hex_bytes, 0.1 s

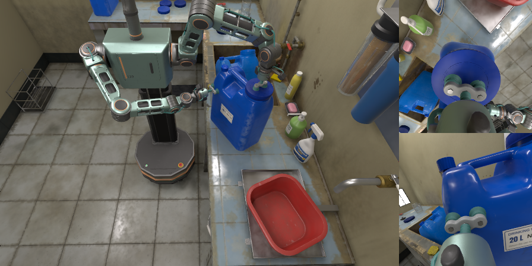R 106 876 939, 87 0 50, 50 0 -87, 0. L 304 736 802, 1 100 0, -89 1 -45, 0. Camera 2039, 1 81 58, 100 -2 0

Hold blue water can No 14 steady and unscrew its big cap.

800800800800800800FFF7FA8027EE8027FF57FFFF
